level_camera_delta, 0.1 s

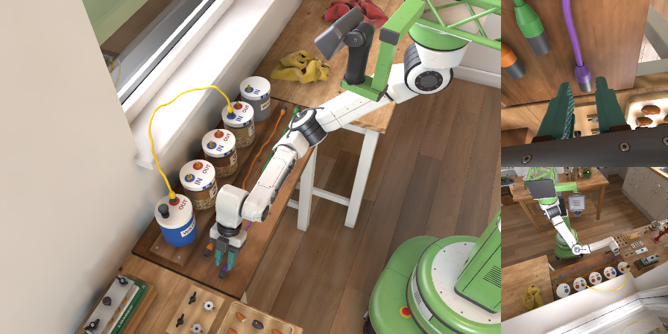R -130 1192 590, -15 93 -34, 91 0 -40, 27. Base. Camera 2041, -4 78 62, 100 5 0

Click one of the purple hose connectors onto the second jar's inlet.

R496520493500500500500 B500500500
